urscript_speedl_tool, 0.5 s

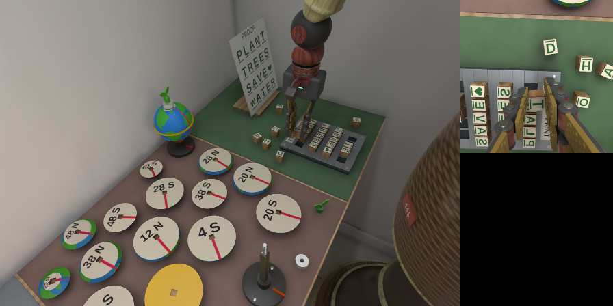R 147 518 577, 0 100 0, -87 0 49, 21. Base. Camera 602, -6 72 69, 100 8 0

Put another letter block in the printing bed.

speedl(in_tool([-0.001, -0.013, 0.007, -0.01, 0.01, 0.11]), a=5)
rq_move(229)
set_base([0.000, 0.000, 0.000])
